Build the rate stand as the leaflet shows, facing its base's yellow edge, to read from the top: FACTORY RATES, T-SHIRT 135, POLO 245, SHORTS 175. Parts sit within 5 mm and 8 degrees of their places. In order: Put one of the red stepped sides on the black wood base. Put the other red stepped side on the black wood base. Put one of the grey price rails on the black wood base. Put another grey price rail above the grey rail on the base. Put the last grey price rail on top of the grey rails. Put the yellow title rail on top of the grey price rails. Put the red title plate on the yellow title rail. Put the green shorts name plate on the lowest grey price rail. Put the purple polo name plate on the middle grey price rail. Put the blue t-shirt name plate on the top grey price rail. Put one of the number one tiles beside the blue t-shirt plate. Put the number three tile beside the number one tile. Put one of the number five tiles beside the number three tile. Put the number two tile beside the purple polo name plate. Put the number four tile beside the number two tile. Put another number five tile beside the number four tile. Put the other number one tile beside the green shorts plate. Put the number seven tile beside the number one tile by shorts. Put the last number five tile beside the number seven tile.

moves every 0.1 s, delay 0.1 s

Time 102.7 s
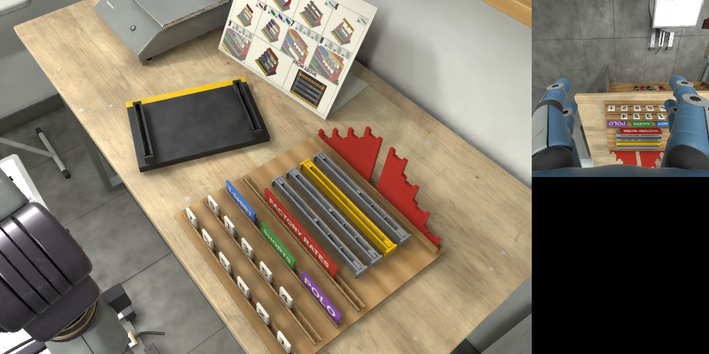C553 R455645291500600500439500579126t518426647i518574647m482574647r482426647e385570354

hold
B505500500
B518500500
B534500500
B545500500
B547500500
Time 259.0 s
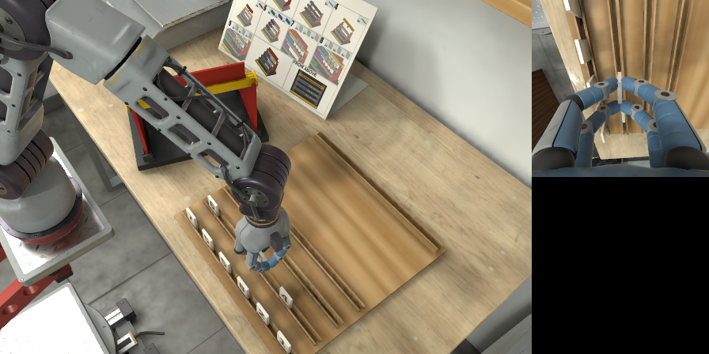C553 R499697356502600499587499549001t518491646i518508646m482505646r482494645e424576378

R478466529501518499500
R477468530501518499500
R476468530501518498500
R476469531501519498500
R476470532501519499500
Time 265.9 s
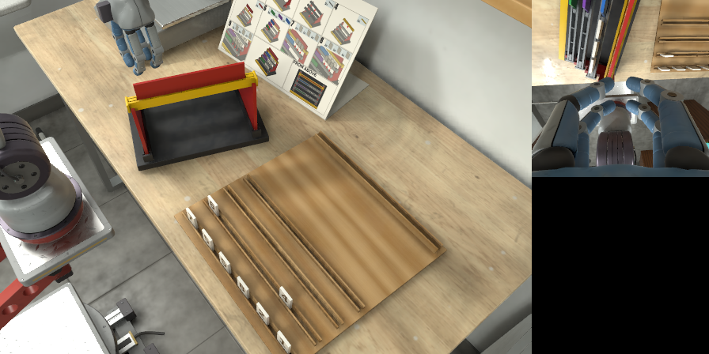C553 R445646427500600494566495425015t518485647i518515646m482516647r482485646e365566383

R527506454500481501500
R527511454500482501500
R526515455500482501500
R527517455500482500500
R526519455499482500500
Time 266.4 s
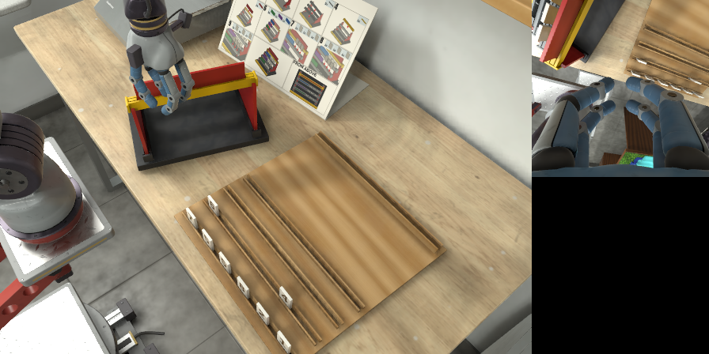C553 R459651402500600496587498452015t518485647i518515646m482516647r482485646e370565389

R526521456499481500500
R525523457500481501500
R525524458500482501500
R525525458500482500500
R525526459500482500500
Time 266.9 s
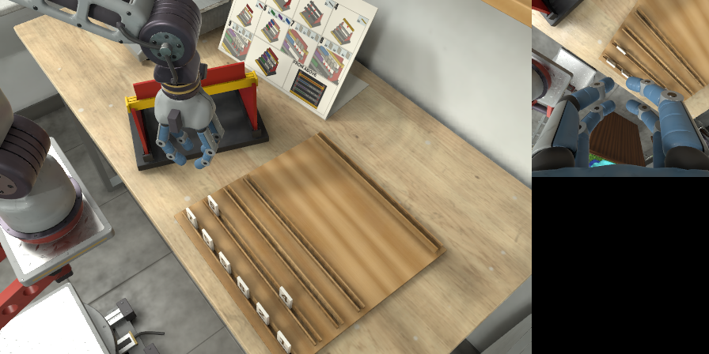C553 R473662379500600497599500484015t518485647i518515646m482516647r482485646e387565390

R524527459500482500500
R524529460500482500500
R524529460500481500500
R524531460500481500500
R523531461500482500500
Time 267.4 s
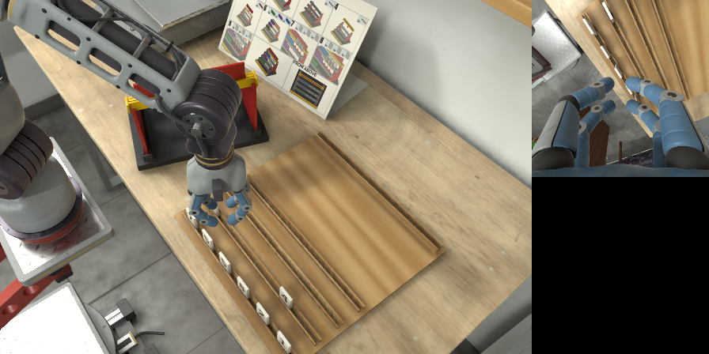C553 R486676357500600498598500518015t518485647i518515646m482516647r482485646e408569381

R523532462500482500500
R523533462500482500500
R522534463501482500500
R520535466501482500500
R517533471500486499500
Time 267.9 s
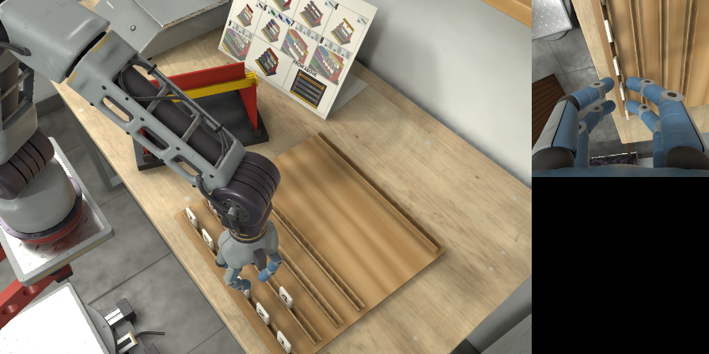C553 R497693337499600500587501550015t518485647i518515646m482516647r482485646e428580368

R512529480499492499500
R507519489
R503509496
R500502499500500500500
hold
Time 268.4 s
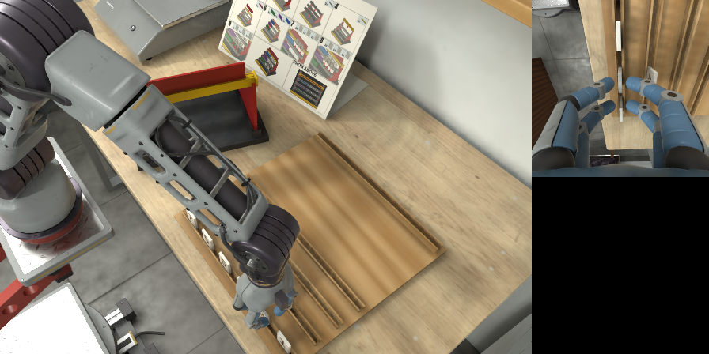C553 R502704329500600500581500559015t518485647i518515646m482516647r482485646e434585363

hold
R499507501
R499514502500500499500
R499516502
R500512501
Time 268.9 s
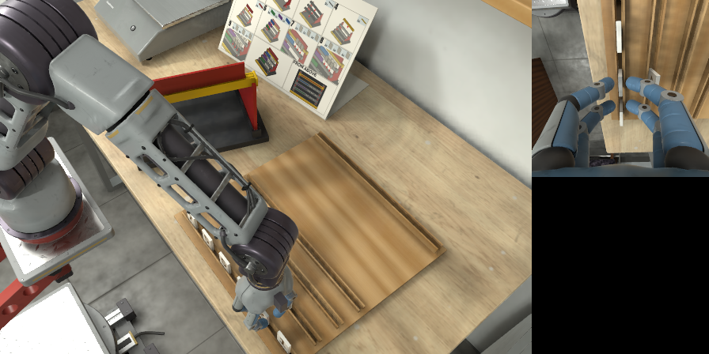C553 R502707329500600500581500559015t518485647i518515646m482516647r482485646e435585362

R500508500
hold
hold
Rt500503500i500499500m500498500r500501500
Rt500506500i500495500m500495500r500505500
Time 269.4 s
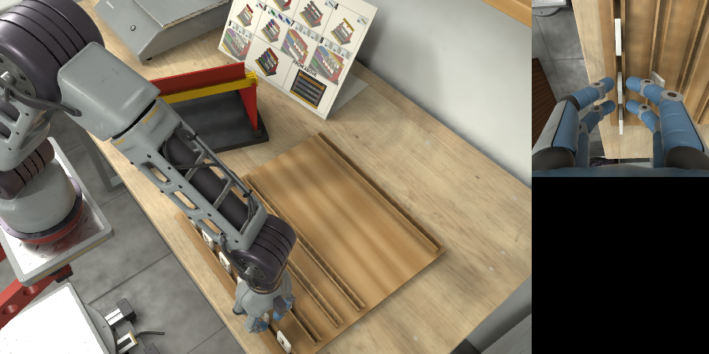C553 R502711330501600500581500559014t518486647i518515646m482515647r482485646e437587362

Rt500506500m500495500
Rt500506500i500495500m500495500r500505500
Rt500506500i500495500m500495500r500505500
Rt500501499i500499500m500495500r500505500
Rt500500499i500500499m500495500r500505500
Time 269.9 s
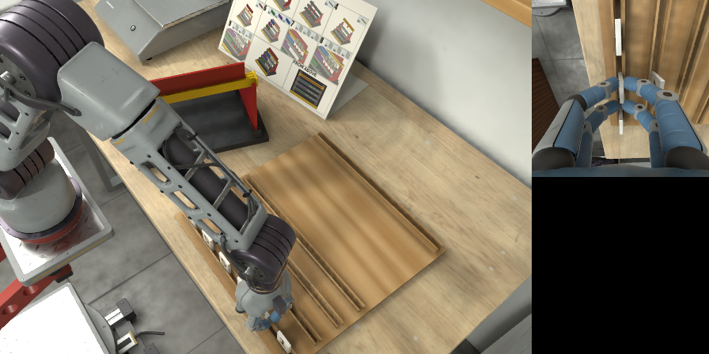C553 R502710330501600500581500559004t518492648i518512648m482508647r482492647e437587362

Rt500506498i500494498m500496498r500503499
Rt500511496i500488495m500491495r500509495
Rt500511496i500486495m500489494r500510494
Ri500486494
hold
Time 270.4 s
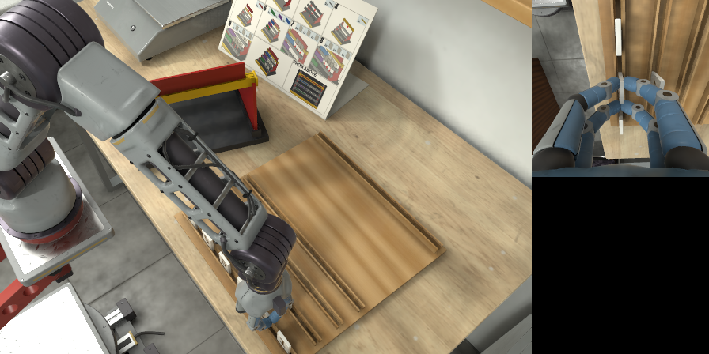C553 R502711330500600500581500559001t518494647i518511647m482506646r482494645e437587362

hold
R500489500i500486494m500489495r500510496
R500478501t500510495r500510495
R499470503500501500500t500511495i500485493
R497468508500503500500
R492465519500508500500i500484493m500488494r500511495
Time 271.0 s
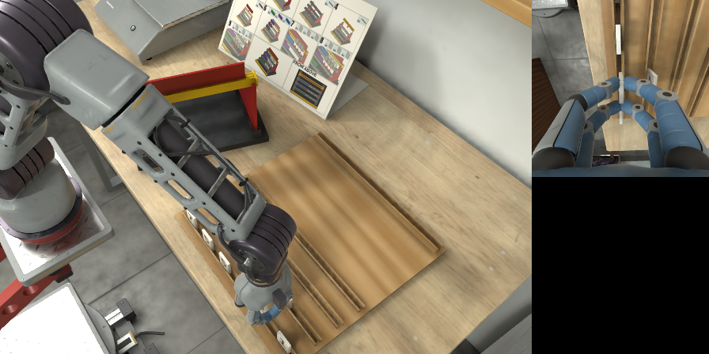C553 R501701331501600500581500558001t519494647i518511647m482506646r482495645e431582365

R488464530500513499500
R485464537500515499500
R484466539500516499500t500512494i500483492m500487493r500512494
R484468540501517498500t500513494i500482492m500486493r500513493
R483469540501517498500
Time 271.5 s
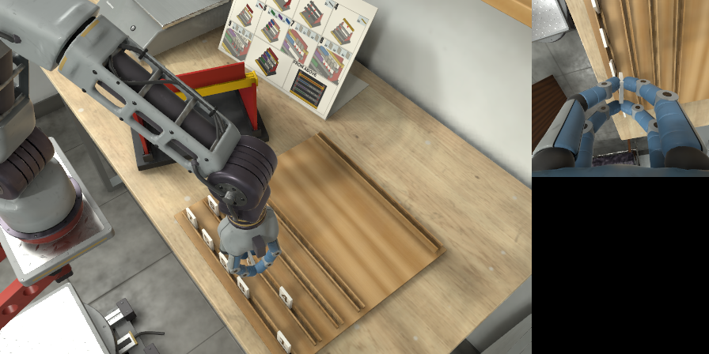C553 R494682348503600499593498536001t519494647i518511647m482506646r482494645e413571378

R483470541501517499500
R483471542501517499500
R482472543501517499500
R482473543501516499500
R482474543501516499500
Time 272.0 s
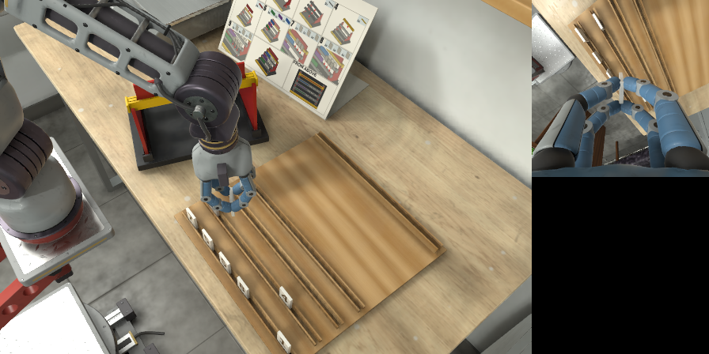C553 R485666371506600498600494505001t519494647i518511647m482506646r482495645e394566388

R482475544501517498500
R482476545502517498500
R482477545502517499500
R482479546502517499500
R481481547502517498500
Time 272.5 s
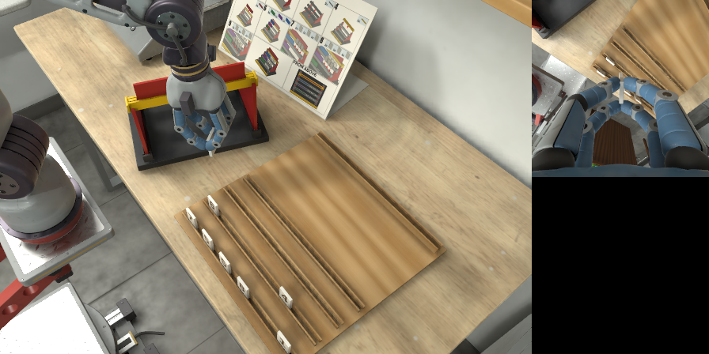C553 R475653395509600498596491473001t519494647i518511647m482506646r482495645e377565390

R481482547502516498500
R481484547502516499500
R481487549502517499500
R480490550502517498500
R481494550502517498500
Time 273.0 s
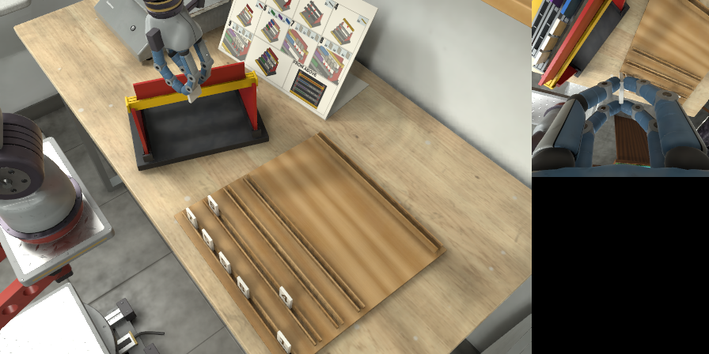C553 R464644421512599497583489445001t519494647i518511647m482506646r482495645e371565387

R481498550503517499500
R481505550503516499500
R481512549503516498500
R482522545503517498500
R484530540503517498500
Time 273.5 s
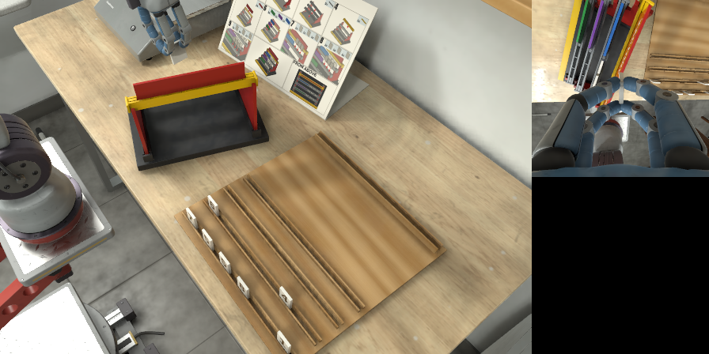C553 R453647447515599497561488422001t519494647i518511647m482506646r482495645e376565388

R487539533503516498500
R489546526503516498500
R493550518503516498500
R496550511503514499500
R498541506502509499500
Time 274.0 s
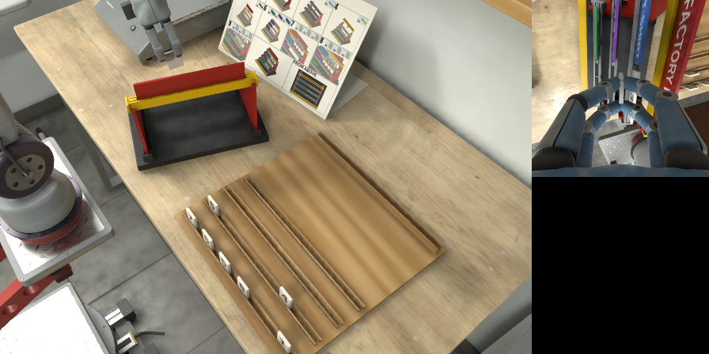C553 R448670461517598496534490407001t519494647i518511647m482506646r482495645e386565399

R499531503501504499500
R499517500501502500500
hold
hold
hold
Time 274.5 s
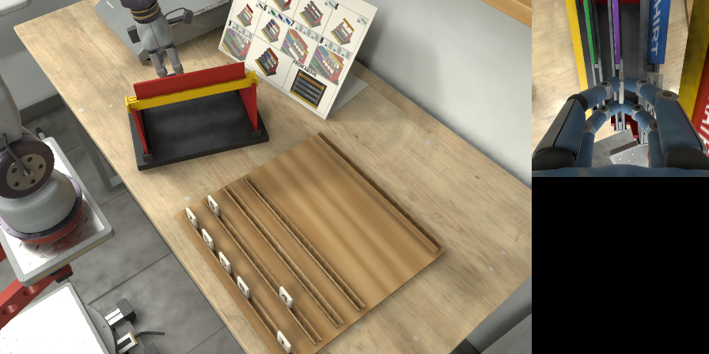C553 R447681462517598496528491404001t519494647i518511647m482506646r482495645e388566403

R501503503500497499500
R502507505499496498500
R502509503499497498500
R500508500
R498505499
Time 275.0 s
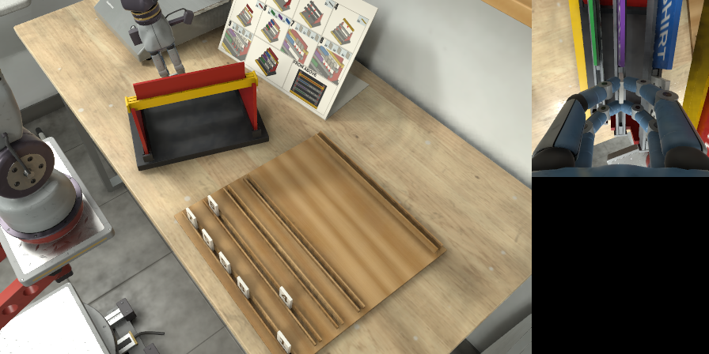C553 R448683463520598496532490406001t519494647i518511647m482506646r482495645e390566405

R497503500500500501500
R500502500499500505500
R504503501497500509500
R506505502497500510500
R506505502497500509500
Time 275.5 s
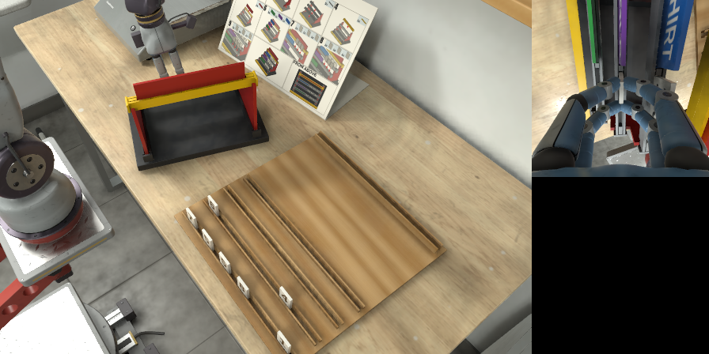C553 R448685464511599494533490406001t519494647i518511647m482506646r482495645e394567409

R505504501498500506500i501482492
R502504501i501482492
Ri501482492
Ri501482492
Ri501481492
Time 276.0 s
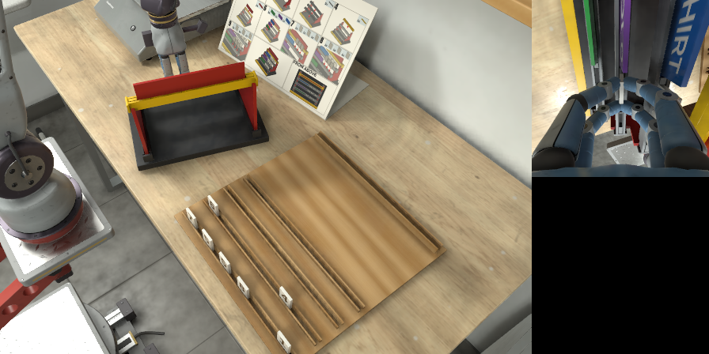C553 R449687464504600491533490406000t519494647i518511647m482506646r482495645e397568412

Ri501481492
Rt500509496i501486494m500489495r500510495
Rt500503498i500495498m500496498r500504498
Rt500499500i500501500m500501500r500499500
hold
Ri500501500m500501500
Rt500499500r500499500
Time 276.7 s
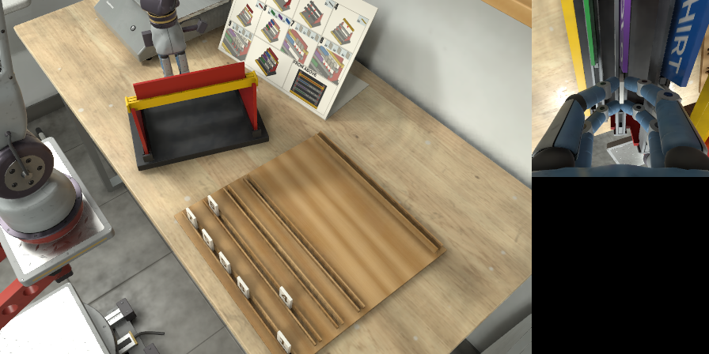C553 R449687464504600491533490406005t519492647i518513647m482507646r482493646e397568412

Rt500497500i500503500m500503500r500497500
Rt500492499i500505499m500505500r500494500
Rt500494499
Rt500497500i500501500m500504501r500496501
R500498500t500499500i500501500m500504501r500497501
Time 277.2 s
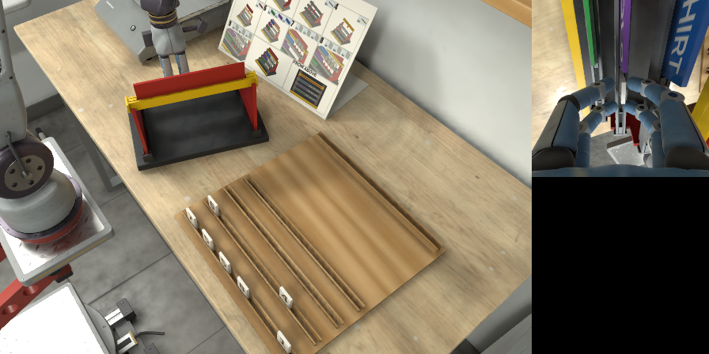C553 R449687464504600491533490406016t519485647i518517646m482512646r482487646e397568412

R500489500t500499500i500499500
R501477499500498500500i500499500m500502500
R502463496500494500500r500499500
R504454492500489501500
R508452484500485502500
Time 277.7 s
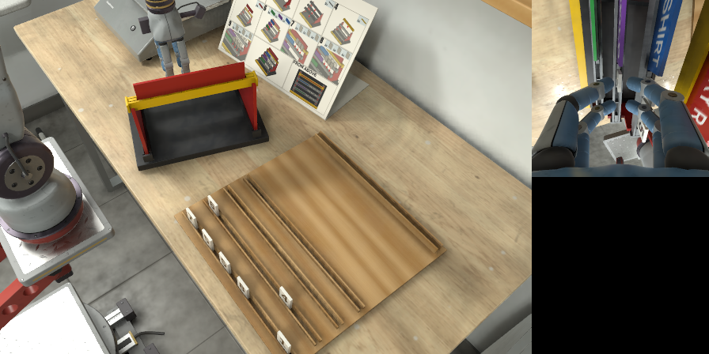C553 R450672462504600492542491410016t519485647i518516647m482515647r482485646e392566405

R513456476500483502500
R517464467500483502500
R521473460500483502500
R523484455500482502500
R524492452499482502500
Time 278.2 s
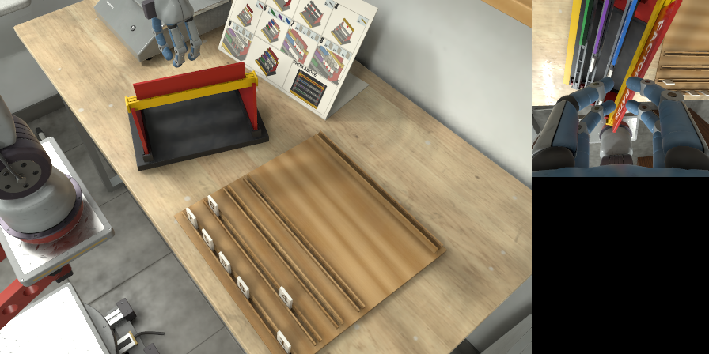C553 R459655444503600494569494427016t519484647i518516647m482515647r482485646e384565394

R524498452499482501500
R524503452500482501500
R524508451500482501500
R525511452500482501500
R524513453499482501500
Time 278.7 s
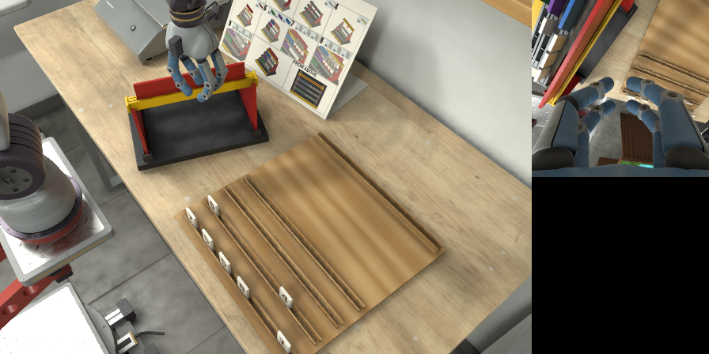C553 R472657417502600496589496454016t519484647i518516647m482515647r482485646e386565393

R524515453499482501500
R523517453500482501500
R524518454500482500500
R523520455500482500500
R523521455500482501500
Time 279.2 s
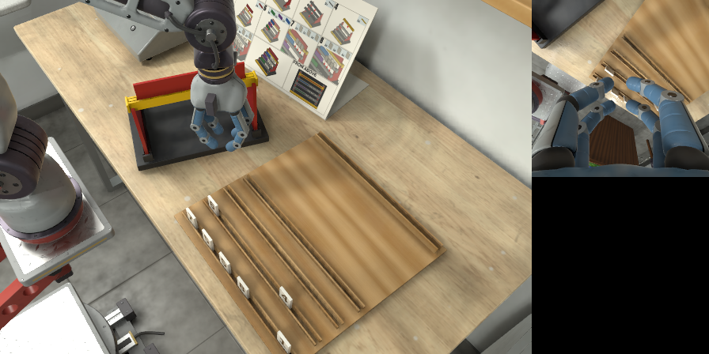C553 R484665395502600497598498482016t519484647i518516647m482515647r482485646e394566392

R523522455500482501500
R523523456500482500500
R522524456500482500500
R522525457499482500500
R522526457499482500500
